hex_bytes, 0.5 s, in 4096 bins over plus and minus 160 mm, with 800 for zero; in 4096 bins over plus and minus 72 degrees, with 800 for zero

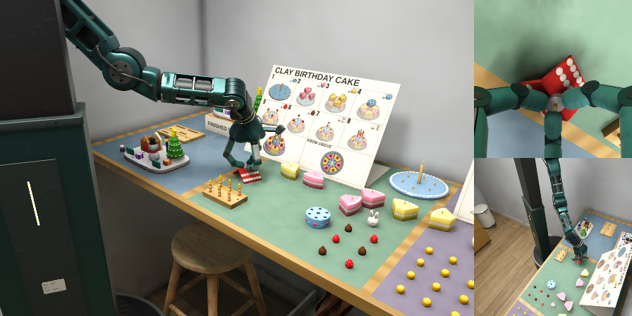R 29 472 989, 0 100 0, -55 0 -83, 15, tips 0 -15 135, 16 9 136, -12 7 135. Base. Camera 498, 0 41 91, 100 0 0

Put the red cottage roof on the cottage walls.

7CD80960A7FF7FF819FFF8007EF80C8188118127E980B80D800800800
